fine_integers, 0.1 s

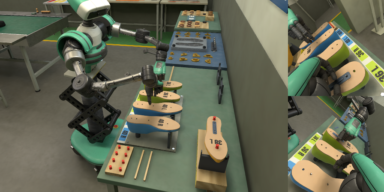R 525 -353 176, 2 1 -100, 4 100 1, 58, tips 15 10 124, 24 83 125, 6 83 125, -10 40 66, -21 39 60. L 505 -116 123, 0 2 -100, 3 100 2, 4, tips 18 -33 106, 19 -60 108, 6 -45 63, -10 -43 56, -22 -42 51. Base. Camera 712 -1235 802, -21 80 -56, 97 23 -3
52519,-35261,17591,607,31233,152,5792,1510,1002,12420,2366,8278,12517,618,8310,12522,-992,4035,6603,-2138,3882,5966,50513,-11604,12253,447,31389,279,419,1803,-3317,10621,1892,-5961,10818,634,-4510,6259,-1002,-4309,5592,-2214,-4177,5067,0,0,0

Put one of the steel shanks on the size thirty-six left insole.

52524,-35265,17582,608,31234,153,5788,1536,942,12425,2371,8283,12514,622,8290,12519,-993,4034,6597,-2077,3900,5942,50518,-11611,12104,452,31384,289,27,1797,-4048,10249,2006,-5250,10486,638,-4435,6336,-1018,-4292,5580,-2154,-4194,5129,-4,-8,-3
